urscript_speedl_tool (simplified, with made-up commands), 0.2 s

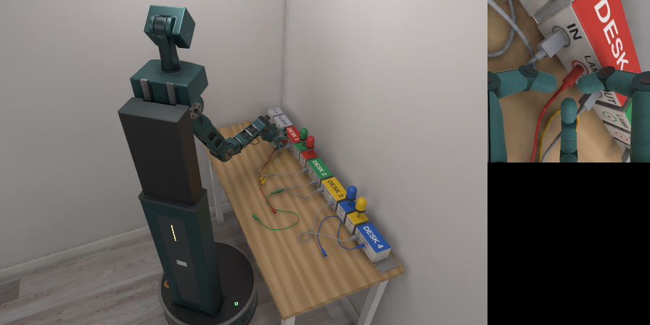R 154 1240 1546, 66 71 24, 62 -35 -70, 25, tips 0 -23 136, 17 10 136, -17 10 136. Base. Camera 1287, -3 67 74, 100 4 0

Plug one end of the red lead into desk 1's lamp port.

speedl(in_tool([0.004, 0.034, -0.065, 0.12, 0.07, -0.23]), a=5)
rq_move(210)
set_thumb([0.000, 0.005, 0.005])
set_index([0.000, 0.000, 0.000])
set_middle([0.000, 0.000, 0.000])
set_base([0.000, 0.000, 0.00])
